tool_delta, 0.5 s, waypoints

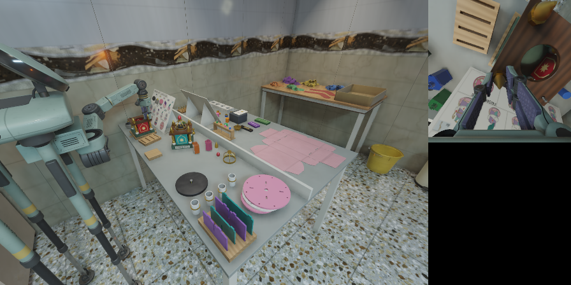R -538 515 1306, 0 100 0, -91 0 41, 23. Base. Camera 663, -2 51 86, 100 4 0

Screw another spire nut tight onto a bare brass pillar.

R500500501500500499510 B500500500
